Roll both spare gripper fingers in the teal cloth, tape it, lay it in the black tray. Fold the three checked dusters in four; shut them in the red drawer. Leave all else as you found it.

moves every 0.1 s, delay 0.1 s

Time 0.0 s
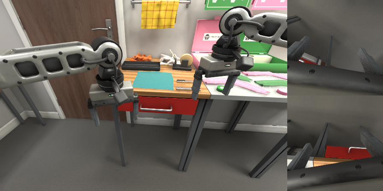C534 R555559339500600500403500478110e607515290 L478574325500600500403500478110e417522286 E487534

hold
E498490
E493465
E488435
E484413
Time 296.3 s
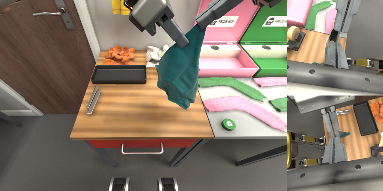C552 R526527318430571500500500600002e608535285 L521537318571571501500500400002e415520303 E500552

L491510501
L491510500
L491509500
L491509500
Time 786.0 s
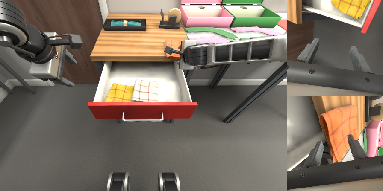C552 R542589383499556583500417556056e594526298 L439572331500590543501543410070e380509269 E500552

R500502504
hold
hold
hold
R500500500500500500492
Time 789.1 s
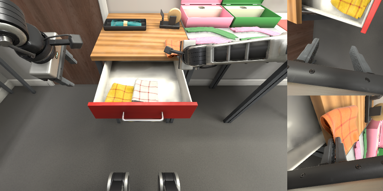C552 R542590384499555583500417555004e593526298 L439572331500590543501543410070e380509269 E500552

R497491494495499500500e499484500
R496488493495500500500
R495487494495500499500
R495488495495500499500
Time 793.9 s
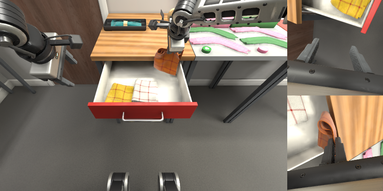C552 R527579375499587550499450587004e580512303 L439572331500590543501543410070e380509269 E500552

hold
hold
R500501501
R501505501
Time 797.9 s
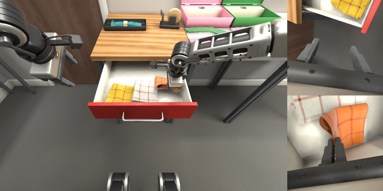C552 R528610350500597525499475597004e583523303 L439572331500590543501543410070e380509269 E500552

R500508492495500500500e495500502
R500508492494500500500e496501502 Le501498500
R500507492494500500500e498504501
R500507492494500500500e498505501
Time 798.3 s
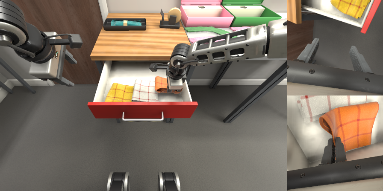C552 R529614347500598517499483598004e582524304 L439572331500591543501543409070e380509269 E500552

R500508493495500500500e498506501
R500505496497500500500
R500501498
hold
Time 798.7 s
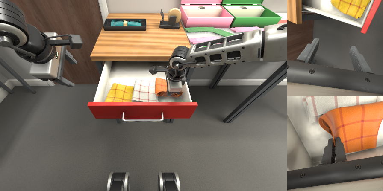C552 R528616344500599512499488599004e582527304 L439572331500591543501543409070e380508269 E500552

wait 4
R500500498499500500540
R501500497498500499540
R501499496498500499540
R500499496498500500519
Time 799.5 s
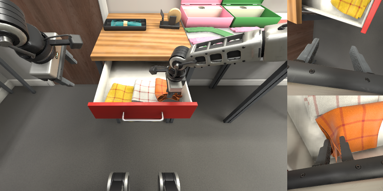C552 R529616344500599510499490599037e582526304 L439572331500590543501543410070e380508269 E500552

R500499496498500500500
R500499496498500500500
R499498496
R500497497499500500500
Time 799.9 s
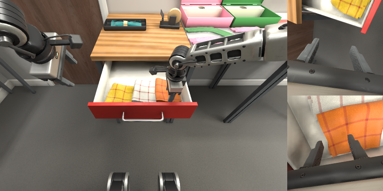C552 R529616342500600508499492600056e582526304 L439572331500590543501543410070e380508269 E500552

R500497497498500500500
R500498497
R500499498
hold
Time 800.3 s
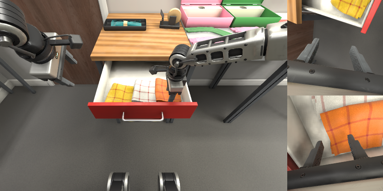C552 R529615341500600506499494600056e582526304 L439572331500590543501543410070e380508269 E500552

hold
R499489500
R498479500
R497475500499500500500
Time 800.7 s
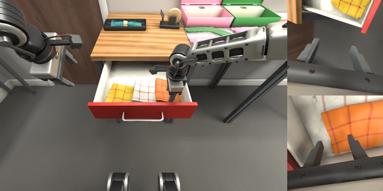C552 R529613340500600506499494600056e583525303 L439572331500591543501543409070e380508269 E500552

R497477500
R497478500501500500500
R496478500503500500500
R495479500504500500500
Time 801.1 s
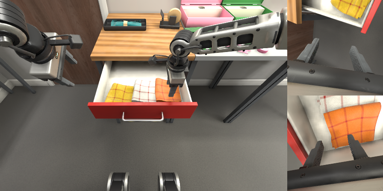C552 R527601340500600506499494600056e584518302 L439572331500590543501543410070e380508269 E500552

R494480500504500500500
R494480500504500500500
R494481500503500500500
R497488501502500500500
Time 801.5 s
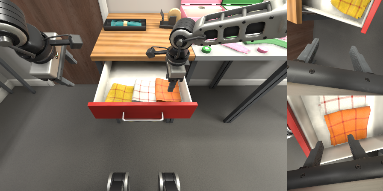C552 R525594340500599512499488599056e584514301 L439572331500590543501543410070e380508269 E500552

hold
R500500500
hold
R499500498501500500492
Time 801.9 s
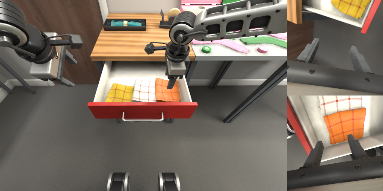C552 R524590340500599514499486599056e584513301 L439572331500590543501543410070e380508269 E500552

R495498490505500500500
R491495480509500500492
R489493475510500500500e501485496
R489494475510500500493
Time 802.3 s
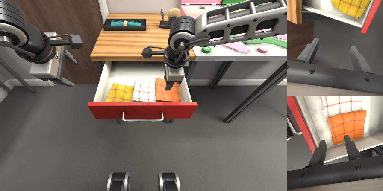C552 R521589335500597523499477597041e585511300 L439572331500590543501543410070e380508269 E500552

R488495475511500501500
R488496474511500500500
R488499474511500500500
R488503474512500500500
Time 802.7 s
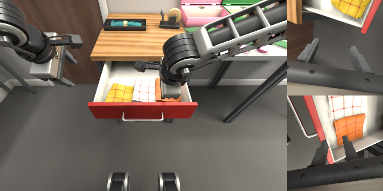C552 R516587324500592538499462592034e583506300 L439572331500591543501543410070e380508269 E500552

R488505473512500500500
R487506473512500500500
R487508475512500501500
R488510477512500500500e458513511
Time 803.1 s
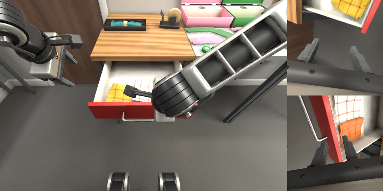C552 R510590311499582557499443582034e568509305 L439572331500591543501543410070e380508269 E500552

R489514482510500500500e457517508
R490518487508500500500
R492522491507501500500
R492523493507501500500
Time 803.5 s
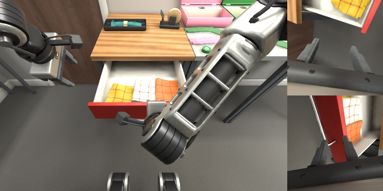C552 R506596305499575566499434575034e555515308 L439572331500590543501543410070e380508269 E500552

R492523495508500500500
R493523498507500500500
R496524504504500500500
R498522508
